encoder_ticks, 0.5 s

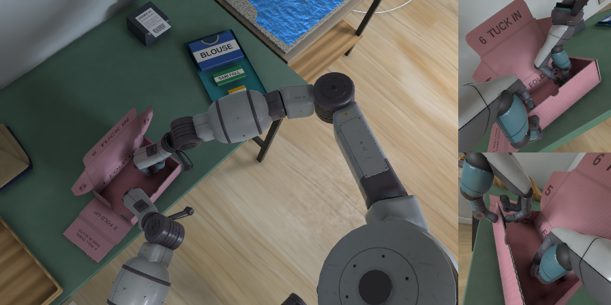R joints 108 35 -104 91 77 -35 9, 774 -13 23, 0 1 -100, 60 80 0, 0, tips 20 50 152, 25 62 154, 9 56 79. L joints 71 43 -63 120 16 -78 65, 695 103 51, 17 0 -98, -98 3 -17, 7, tips 24 -36 134, 28 -70 131, 8 -58 91. Torso joints 449. Base. Camera 312 320 1509, 20 -35 -91, -71 -70 11
3277,2446,867,3088,2930,1652,2145,0,20,50,152,25,62,154,9,56,79,2851,2540,1332,3410,2236,1156,2790,7,24,-36,134,28,-70,131,8,-58,91,449,0,0,2048

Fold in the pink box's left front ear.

3265,2441,861,3077,2925,1658,2140,0,25,78,140,31,36,140,9,56,79,2913,2650,1369,3423,2441,1307,2601,17,24,-29,135,26,-82,134,8,-56,92,448,0,0,2048
